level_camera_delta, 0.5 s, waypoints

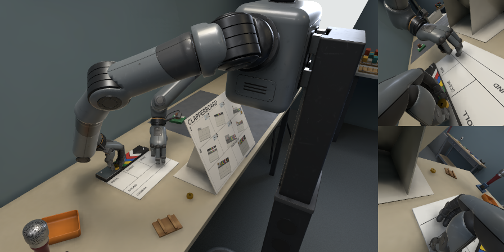R -87 691 957, 0 100 0, 1 0 -100, 33, tips 17 22 124, 26 71 124, 6 72 125, -13 40 66. L -258 674 871, 0 100 0, -49 0 -87, 16, tips 17 -29 123, 25 -62 125, 6 -61 124, -14 -43 56. Base. Camera 711, 2 49 87, 100 -4 0

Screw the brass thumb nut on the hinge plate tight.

R502506500499500500501t499499500i500500500m500501500r500500500 L500502501499552499485t501487496i499508498m500505498r500500500 B500500500
